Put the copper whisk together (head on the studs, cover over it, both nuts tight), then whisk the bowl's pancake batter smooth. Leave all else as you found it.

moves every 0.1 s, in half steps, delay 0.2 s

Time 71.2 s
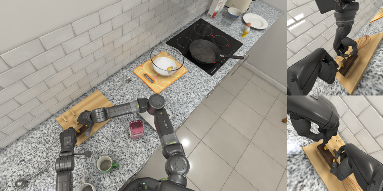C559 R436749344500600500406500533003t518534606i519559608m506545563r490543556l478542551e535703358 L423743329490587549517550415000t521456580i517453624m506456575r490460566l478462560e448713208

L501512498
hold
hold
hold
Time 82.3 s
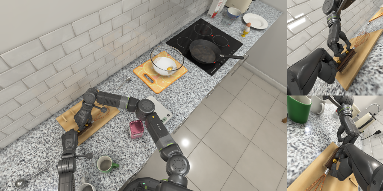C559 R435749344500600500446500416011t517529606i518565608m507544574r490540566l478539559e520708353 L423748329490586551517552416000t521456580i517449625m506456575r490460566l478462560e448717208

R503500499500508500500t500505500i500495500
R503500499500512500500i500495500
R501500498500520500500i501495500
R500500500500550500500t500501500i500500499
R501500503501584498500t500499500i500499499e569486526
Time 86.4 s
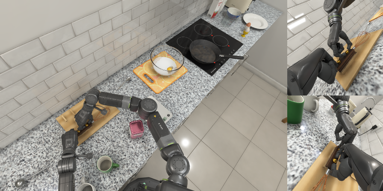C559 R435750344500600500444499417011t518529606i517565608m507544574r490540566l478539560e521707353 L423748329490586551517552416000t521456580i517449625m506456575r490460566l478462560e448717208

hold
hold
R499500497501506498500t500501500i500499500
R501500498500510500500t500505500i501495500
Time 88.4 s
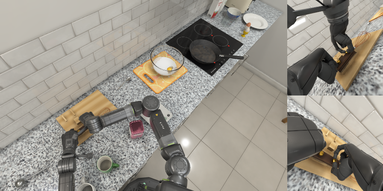C559 R437749344499600500450500587001t517534606i523558608m507544566r491540558l479541553e522703354 L423748329490586551517552416000t521456580i517449625m506456575r490460566l478462560e448717208

R499500497501544498500t504513493i498487492m500501498r499501499l500501499 L500528500
R499500497499514497500 L500528500
Rt504511494i499488493r500501499l500501499
Rt504513493i503487492r500502499
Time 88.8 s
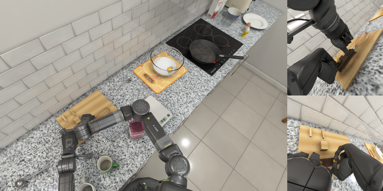C559 R436749344499600501487499599003t517534606i518559609m507545563r490541557l478542552e513703349 L423748329490586551517552416000t521456580i517449625m506456575r490460566l478462560e448717208

Rt502509495i502491495r500501500
R501502498501496498500t500502499i500498499r500499500
R500502500500480500500t499499500i499501500
R499502502500442500500t499498500i499502500r500499500
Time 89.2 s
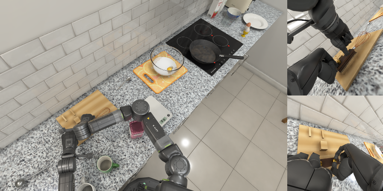C559 R436749344500600500487500599003t518534606i519559609m507545563r490542556l478542551e513703349 L423748329490586551517552416000t521456580i517450625m506456575r490460566l478462560e448717208

R499502502498404499500t500497500
R499500502500384500500t500497500i499503500l500500501e592496540
R499498502500382500500t500496500i499505499m500499503r500499502l500499502
R497498501500384500500t500498500m500499507r500499504l500499503
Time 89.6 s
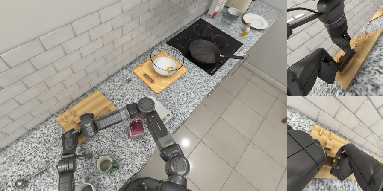C559 R436750344501600500439500580007t517531606i518562609m507545563r490541556l478542551e524703355 L423748329490586551517552416000t521456580i517449625m506456575r490460566l478462560e448717208

R497500501500390500500m500498507r500499507l501498505e555498517
R496498501499398502500i500499500m500500506l500499503
R495498503499402502500i500499500m499500505r500500504l500500503
R493496502497406501500l500500502
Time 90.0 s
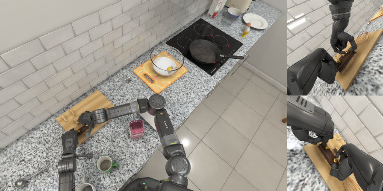C559 R437750344501600501402501518010t518529606i517566608m507543570r490540563l478540556e536702359 L423748329490586551517552416000t521456580i517449625m506456575r490460566l478462560e448717208

R496500501497408501500r500500502
R494498498499408502500l501499502
R494500498500400500500
R494498498500392500500
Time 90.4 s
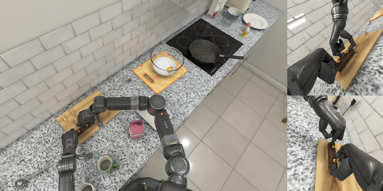C559 R436750344500600500409500458010t518529606i517565608m506543574r490540565l478540558e533705358 L423748329490586551517552416000t521456580i517449625m506456575r490460566l478462560e448717208

R495498496499412502500
R497500497499452502500
R500500500500484500500
hold
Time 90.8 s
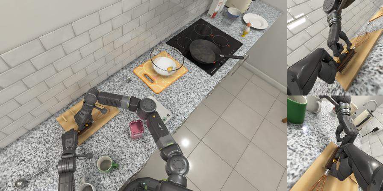C559 R435749344499600500445499416010t518529606i517565608m506543574r490540566l479539559e521707353 L423748329490586551517552416000t521456580i517449625m506456575r490460566l478462560e448717208

hold
Li499498500
hold
Rt500503500i500497500
R501500498500506500500t500505500i501495500
R501500498500510500500i501495500
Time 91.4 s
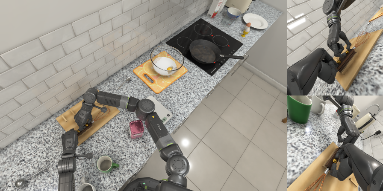C559 R435749344500600500446500416010t518529606i517565608m506543574r490540566l479539559e520707353 L423748329490586551517552416000t521456580i517449625m506456575r490460566l478462560e448717208

R501502498500512500500i501495500
R500500500500522500500i500495500
R500500500503554499500t500499499i500497498e546488519
R501502503503586499500t501504497i501494496m500501498r500501498l500500498
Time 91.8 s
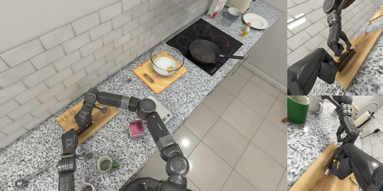C559 R436749344500600500441499419003t517533606i518560608m506543574r490540566l479539559e523708354 L423748329490586551517552416000t521456580i517449625m506456575r490460566l478462560e448717208

R501500503500600500500t501503498i501497497m501500497r500500497
R501500503499600502500t501504499i501494498l500500497
R502500501499596502500i501493497m500500497r500500497
R502500501499596502500t500505498i501492497l500501498
